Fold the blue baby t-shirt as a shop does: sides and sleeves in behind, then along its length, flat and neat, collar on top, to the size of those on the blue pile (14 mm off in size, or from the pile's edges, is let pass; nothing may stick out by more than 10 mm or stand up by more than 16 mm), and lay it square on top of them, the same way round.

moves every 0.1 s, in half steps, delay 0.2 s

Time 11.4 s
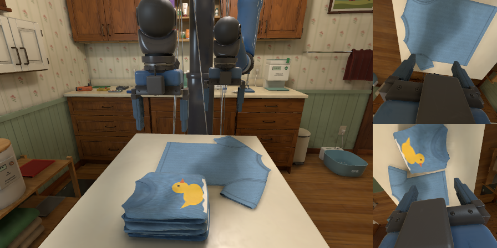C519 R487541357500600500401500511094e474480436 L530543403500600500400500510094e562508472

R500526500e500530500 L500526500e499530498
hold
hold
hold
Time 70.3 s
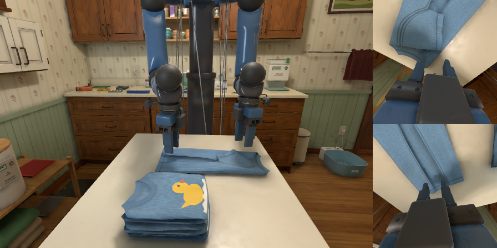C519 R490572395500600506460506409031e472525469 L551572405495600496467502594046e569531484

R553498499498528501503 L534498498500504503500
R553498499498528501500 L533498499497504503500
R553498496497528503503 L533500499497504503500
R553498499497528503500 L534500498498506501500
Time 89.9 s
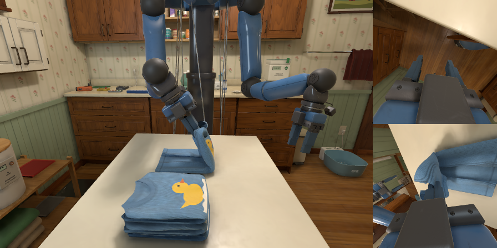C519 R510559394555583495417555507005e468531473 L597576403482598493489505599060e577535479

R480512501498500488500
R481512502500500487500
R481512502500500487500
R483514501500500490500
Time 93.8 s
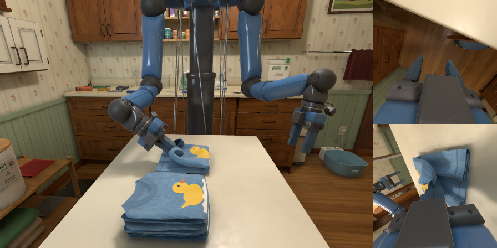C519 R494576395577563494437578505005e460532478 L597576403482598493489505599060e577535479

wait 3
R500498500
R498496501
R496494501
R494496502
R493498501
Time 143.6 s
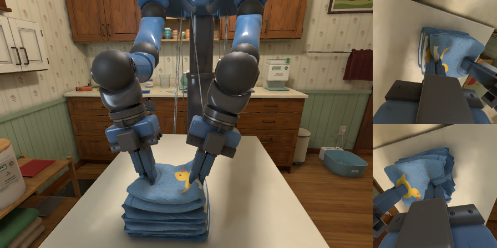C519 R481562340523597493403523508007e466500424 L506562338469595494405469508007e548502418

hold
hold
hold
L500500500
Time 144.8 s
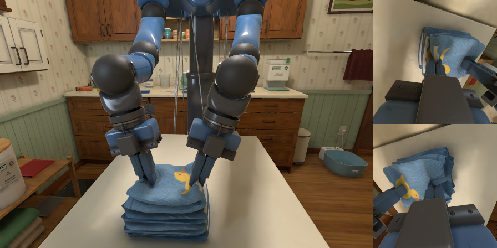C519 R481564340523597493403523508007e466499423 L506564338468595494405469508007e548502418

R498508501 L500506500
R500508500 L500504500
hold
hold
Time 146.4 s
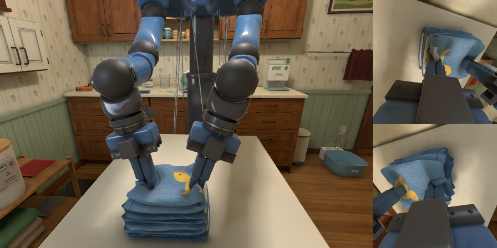C519 R481566340523597493403523508007e466499423 L506565338468595494405469508007e548502418

L499502498
hold
R500500500
hold
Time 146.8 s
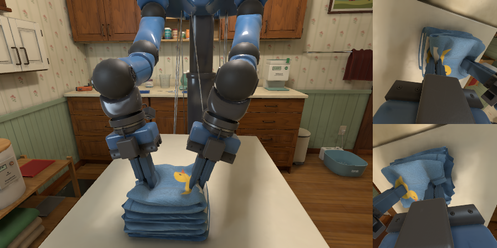C519 R481566340523597493403523508007e466498423 L506566338468595494405469508007e548501417

L500504500
hold
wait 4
R498502501500500503510 L500502500500500500505
R496502501501500504509 L500502500502500499511
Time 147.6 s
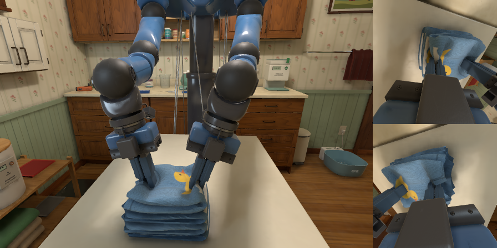C519 R481566340523597493403523508007e466499423 L506566338468595494405469508007e548501417

R496502501501500507500 L503504500501500494500
R494502499501500507513 L506502498498500488516
R494502499501500507500 L506500498498500488500
R496500501501500507516 L504498499498500488505
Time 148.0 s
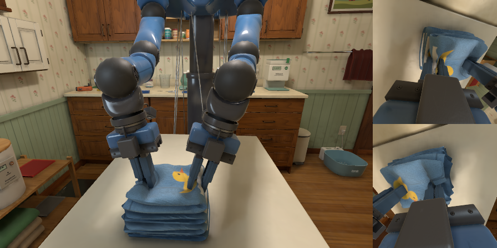C519 R480566340519598493402519508007e466499423 L506566338471596494404472508023e547500417

R496500501 L506500501500500490500
R496500501500500503504 L506500501500500490506
R496500501499500506500 L506500501499500493500
R497500500499500506504 L506500501499500493505
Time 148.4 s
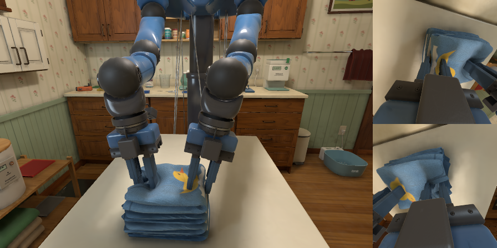C519 R479566340515599494402515508026e467498423 L507566338479598493402480508033e545499417

R496500501 L507500499
R496500501501500502504 L506498501499500496505
R496500501501500504500 L506500501499500496500
R497498500 L506500501499500496500
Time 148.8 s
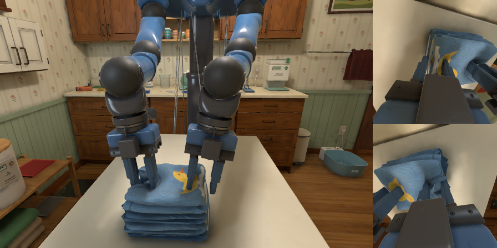C519 R478566340512599494401513508034e467499423 L509566337484598493402484508044e544498417

L504500499500500497500
R498500501500500500497
R500500500500500500496
R500500500500502500509
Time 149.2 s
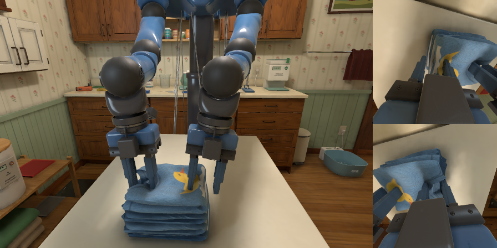C519 R478566340510599494401511508035e468498423 L510566337486599493401487508044e544498417

hold
hold
hold
hold
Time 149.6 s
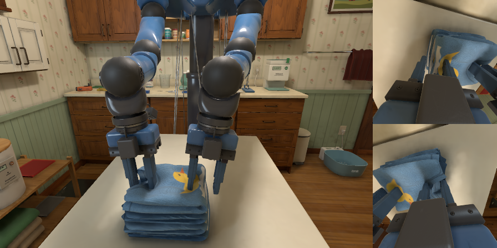C519 R478566340510599494401511509031e468498423 L510566337486599493401487508044e544498417

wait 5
R500492500 L501490502
R500482500 L501482502
R501480502 L500480500
R500480503 L498480501
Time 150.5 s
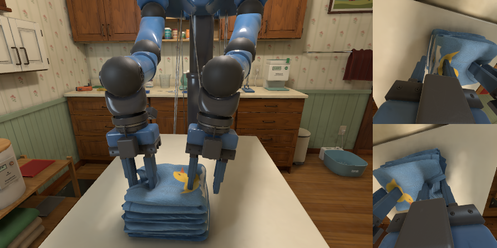C519 R477566340510599494401511509034e468498423 L510566338486599493401487508044e544498417

R498480501 L498480501
R500480500 L500480500
R500480500 L500482500
R501480502 L500480500
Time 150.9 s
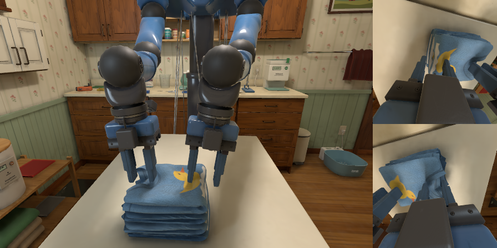C519 R477561340510599494401511509034e468499424 L510561337486599492401487508044e544499417

R501480502 L500478503
R500478503500498497500 L498478504
R500476503501498494500 L495478504
R500478503499500496500 L495478504
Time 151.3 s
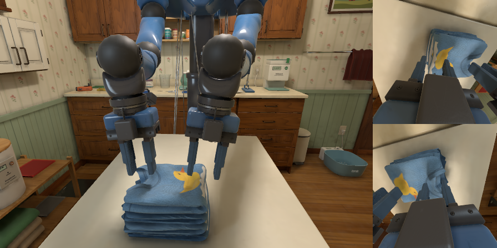C519 R478557340510599494401511509034e468500424 L510557337486599493401487508044e544499417

R500486503 L497486503
hold
R500500500502500499500 L500500500
hold
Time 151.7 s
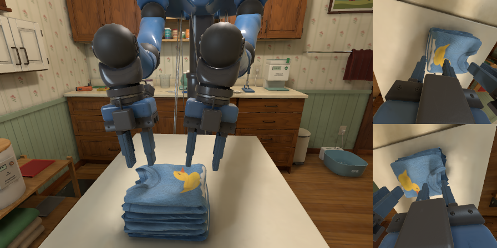C519 R478553341513599493401514508034e467501424 L509553338486599492401487508044e544500418

R500498500
R501500502500500500493 L500500500501500502490
R501504502 L497504500500500503500
R501510502500500500486 L496508501498500501479
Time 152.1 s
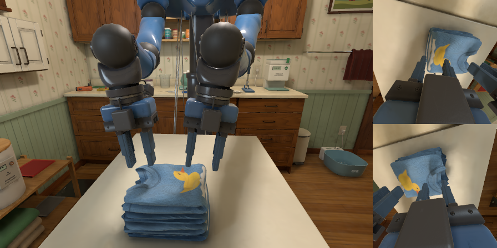C519 R478553341514599494401514508034e467500424 L509553338486599493401487508044e544499418

R503512500 L494512499
R503512500500500500491 L493512498501500502480
R501512502 L494512499
R501512502 L496512501
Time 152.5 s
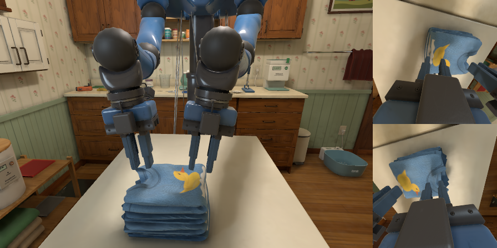C519 R478555341514599494401514508020e467500424 L508555338485599492401486508023e544499418

R501514502 L497512500498500501500
R500516500 L500514500
R498520501 L501518502
R497518500 L503518500
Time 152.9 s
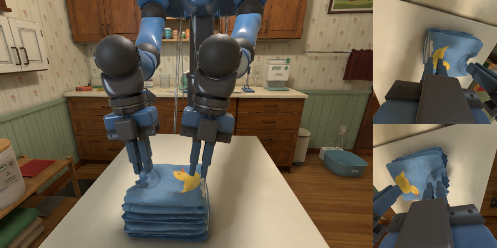C519 R478558341514599494401514508012e467501424 L507558338484598493401485508013e544498417

R497518500 L503516500
R498518501 L500516500
R498518501 L500516500
R498518501 L501514502
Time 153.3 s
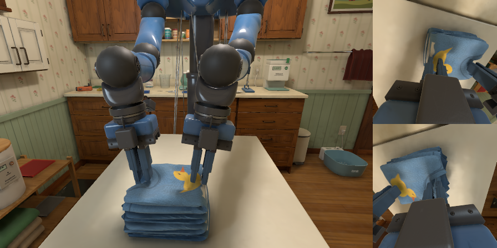C519 R478562341514599494401514508012e467500424 L507562338484598493402485508013e544498417

L503508500
R500502500
hold
hold
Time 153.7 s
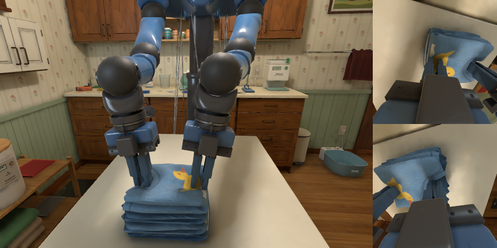C519 R478566341514599494401514508012e467500424 L508565338484598493402485508013e544498417

hold
L498500501
R500504500 L498504501
R500506500 L499506498
L499508498
R500504500 L498508501
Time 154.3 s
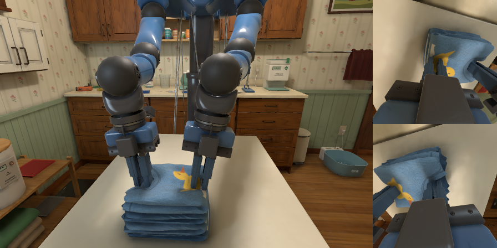C519 R478566341514599494401514508012e467500424 L508565338484598493402485508013e544498417

L498508501
R502504499
R502504499
R500506500 L500508500
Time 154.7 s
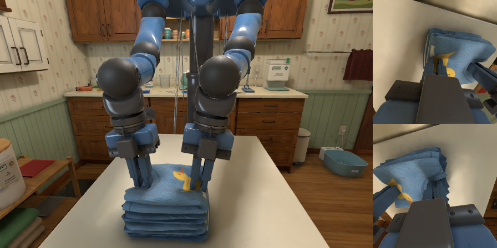C519 R478567341514599494401514508012e467500424 L507566338484598492402485508012e543497416

R500506500
hold
R502506499 L502508499
hold
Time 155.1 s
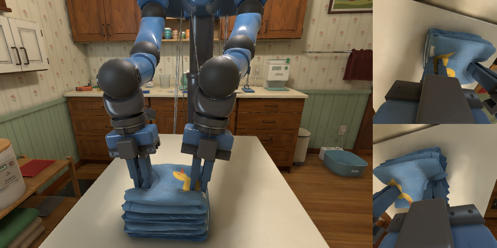C519 R478567341514599494401514508012e467499423 L507566338484598492402485508012e543496416

R500506500 L500508500
hold
hold
R502506499500500500500
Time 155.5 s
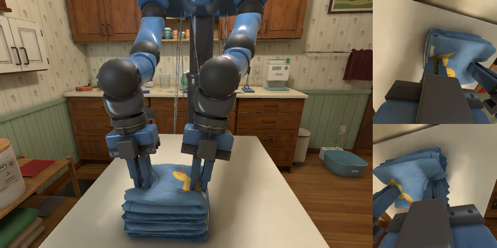C519 R478567341514599494401514508012e467499423 L507566338484598492402485508012e543496416

hold
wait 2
R500492500 L502496499
R500478500 L500482500
R502470499 L500474500
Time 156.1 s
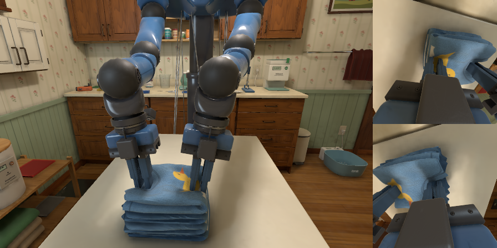C519 R478567341514599494401514508012e467499423 L507566338484598492402485508012e543496416

R500466500 L501468502
R500464503 L501466502
R500466503 L500470503
R500480500 L498482501
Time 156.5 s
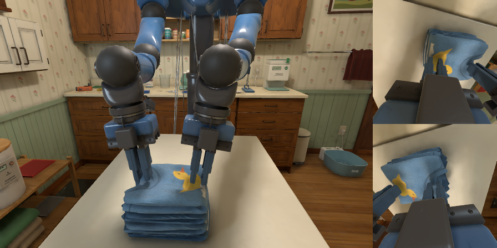C519 R478561341514599494401514508012e467501424 L507560337484598493402485508013e544498417

hold
hold
hold
L501498502
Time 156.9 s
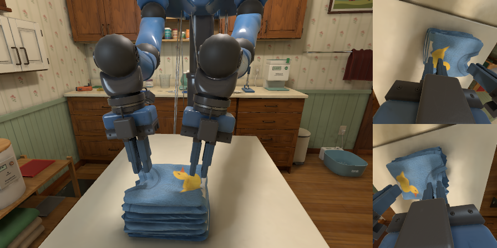C519 R478557341514599494401514508012e467501424 L507557338484598493402485508013e544498417

R501498502 L501496502
Re500512500 Le502508499
R500498500e500520500 Le500518500
Re500524500 Le500526500
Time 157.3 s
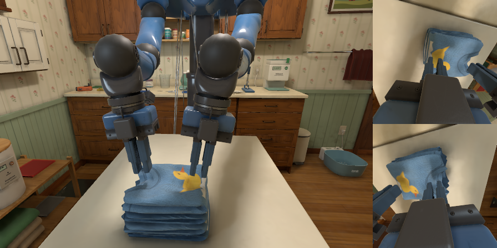C519 R478557341514599494401514508012e467501424 L507557338484598493402485508013e544498417

Re500526497 Le499526498
Re500530497 Le500530497
Re500532497 Le499530496
Re502532496 Le499530496
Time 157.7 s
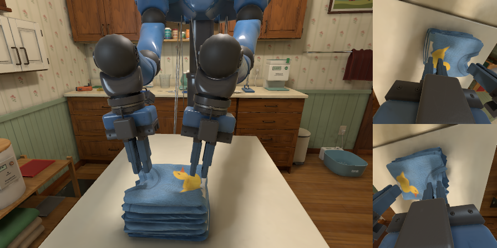C519 R478557341514599494401514508012e467506424 L507557337484598493402485508013e544504417

Re501530494 Le499530496
Re501528494 Le499528496
Re501524494 Le499524496
Re501522494 Le499520496
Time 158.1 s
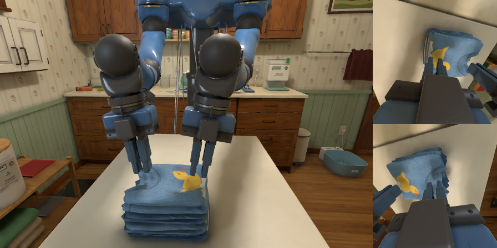C519 R478557341514599494401514508012e467513423 L507557337484598493402485508013e543511416

R501500502e500518497 L500500500e499516496
Re500514497 Le500512497
hold
hold
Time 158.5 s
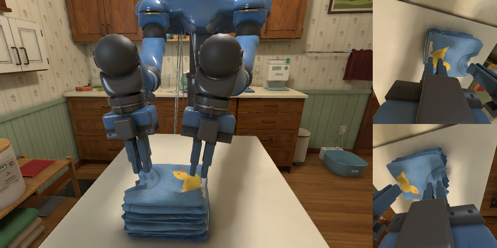C519 R478557341514599494401514508012e467518422 L507557337484598493402485508013e543516415

hold
hold
R500502500498488501506 L500502503500514500505
R500500500496474501511 L498500501497526500510
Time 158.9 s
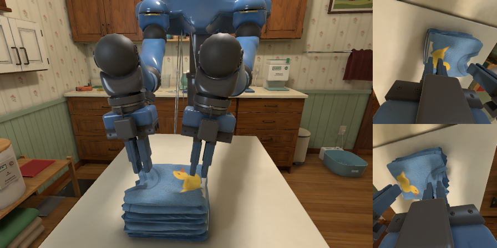C519 R478557341514599494401514508012e467518422 L507557337484598493402485508013e543516415

R500498500496468501500 L500498500496530498500
R500498500497468500516 L498498501496532498516
R500498500497470500500 L498498501496532498500
R500498500497470503522 L498498501496530498505
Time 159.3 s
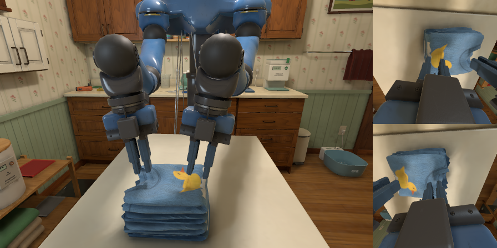C519 R478557341514599494402513489012e467518422 L507557337483598494405486527028e543516415

R501500502497470503500 L500498503497530500500
R503500500496470501514 L500498503497530500506
R500500500496470501500 L500498500496530498500
R500498500496468501506 L498498501496532498505
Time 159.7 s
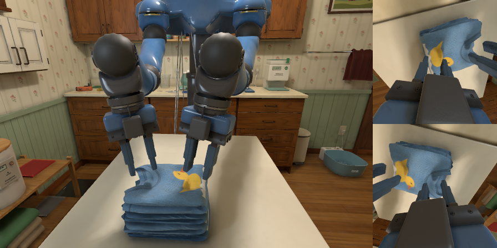C519 R478557341514599495407512466038e467517421 L507557338483598495414487549039e543515414

R500498500497468500500 L498498501497532500500
R500498500498470501505 L498500501497530500505
R500498500497470503500 L500500500496530498500
R503498500496470501506 L498498501496530498506
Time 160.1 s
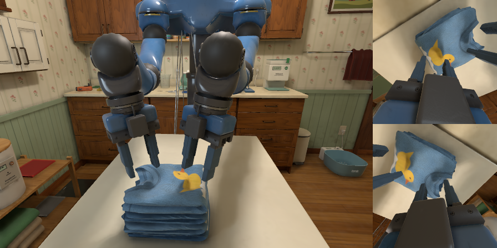C519 R478557340515599496418510444049e467516421 L506557338482598497428489569050e543514414

R503498500496470501500 L498498501496530501500
R500498500496470501505 L498498501497530500505
R500498500496470501500 L500498503496530498500
R500498500497470500505 L498498501496530498505
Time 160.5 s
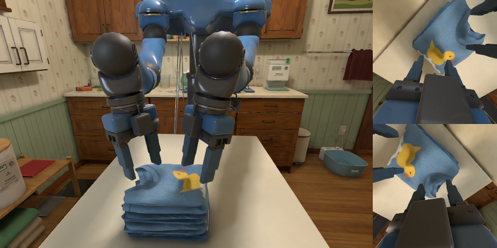C519 R478556340515599497434508426060e467515420 L506557338482598498446492584061e543513413

R500500500498470501500 L498500501496530498500
R500500500497470503506 L500496500497530500506
R501498502496468501500 L500498503497532500500
R501498502496470501505 L498498501496532498505
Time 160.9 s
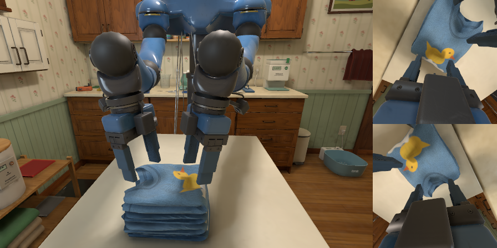C519 R478556340515599498453505412071e467514420 L506556338483599499468495595071e542511413

R500500500496470501500 L498500501496530498500
R500500500497470500505 L498498501496530498506
R500498500498470501500 L500498500497530500500
R500498500497472503500 L500498500497528500500
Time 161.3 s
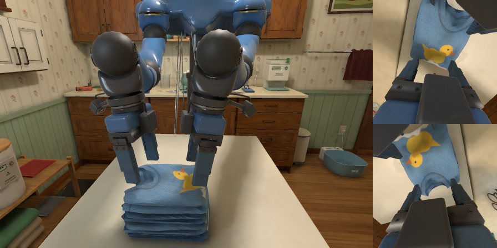C519 R479556340514599498475502403081e467514420 L506556338484599501491498600082e542509412

R502498499497482500500 L501498502497516500500
hold
L500500500500500500500
L500500500
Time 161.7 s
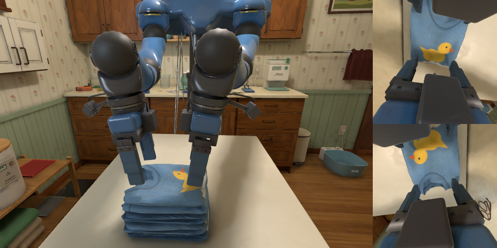C519 R479556340514599499492501400082e467512419 L506556338485599501508500600083e542508412

R500502503 L500502500
R501510502 L501512502
R503520500 L501520502
R503526500 L501526502
